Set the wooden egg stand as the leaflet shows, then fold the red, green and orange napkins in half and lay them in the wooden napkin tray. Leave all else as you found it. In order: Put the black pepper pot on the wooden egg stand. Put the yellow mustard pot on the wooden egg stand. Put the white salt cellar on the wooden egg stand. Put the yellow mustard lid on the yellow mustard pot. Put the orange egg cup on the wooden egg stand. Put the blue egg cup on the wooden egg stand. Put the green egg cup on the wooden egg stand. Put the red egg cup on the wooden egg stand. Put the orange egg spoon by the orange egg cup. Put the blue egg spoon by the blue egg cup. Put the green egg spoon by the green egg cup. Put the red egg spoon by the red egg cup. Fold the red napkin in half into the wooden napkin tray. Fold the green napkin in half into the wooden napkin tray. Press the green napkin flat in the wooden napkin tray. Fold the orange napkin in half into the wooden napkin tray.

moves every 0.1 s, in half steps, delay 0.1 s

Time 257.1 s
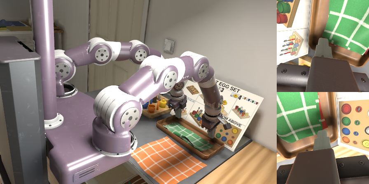C524 R609650478527594522572465560000e552552430 L576651518526594522428534440000e507559484

R487496487498500502507 L489496487498500502507
R476494476496500504500 L480494472496500504511
R461490461495500506505 L468490455495500506500
R450488450493500509516 L461488439493500509507
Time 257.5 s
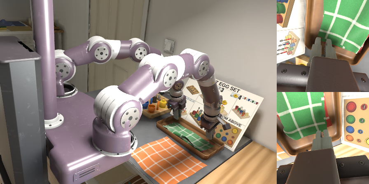C524 R605649475525595521573468560004e552550430 L573650514524595521427532439011e506557483

R443490443491500511500 L456488431491500509500
R443492441491500511508 L454490432491500511509
R443496441491500511500 L454494432491500511500
R445498440491500511509 L454498432491500511509
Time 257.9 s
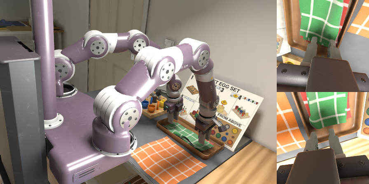C524 R594648463518597515575476562028e549541426 L564648500518597515425523438028e505547477

R445500440491500511500 L454502430491500511500
R443502441491500511509 L454502430491500511509
R445504440491500511500 L454504432491500511500
R445504438491500511508 L454504430491500511508
